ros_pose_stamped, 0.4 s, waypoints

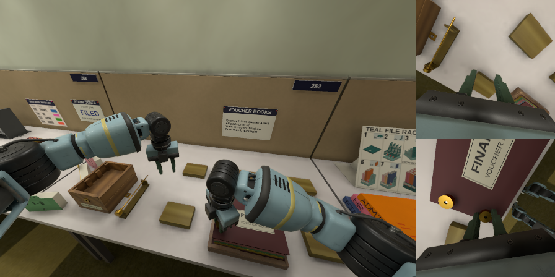R 447 33 867, 0 0 -100, -80 -60 0, 25. L 582 272 929, 0 -1 -100, 45 -89 1, 40. Base. Head 12 31. Camera 202 19 1336, 84 18 -52, 21 -98 0
right_pose: {position: {x: 0.4471, y: 0.0326, z: 0.8673}, orientation: {x: -0.895, y: 0.445, z: -0.001, w: 0.000}}
right_gripper: {position: 0.0253}
left_pose: {position: {x: 0.5818, y: 0.2723, z: 0.9288}, orientation: {x: 0.973, y: 0.230, z: 0.000, w: 0.003}}
left_gripper: {position: 0.0404}
base: {forward: 0.0000, left: 0.0000, turn_left: 0.000}
head: {pan: 0.210, tilt: 0.542}

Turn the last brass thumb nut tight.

right_pose: {position: {x: 0.4471, y: 0.0326, z: 0.8673}, orientation: {x: -0.889, y: 0.457, z: -0.001, w: 0.000}}
right_gripper: {position: 0.0199}
left_pose: {position: {x: 0.5816, y: 0.2722, z: 0.9290}, orientation: {x: 0.973, y: 0.230, z: 0.000, w: 0.003}}
head: {pan: 0.212, tilt: 0.539}
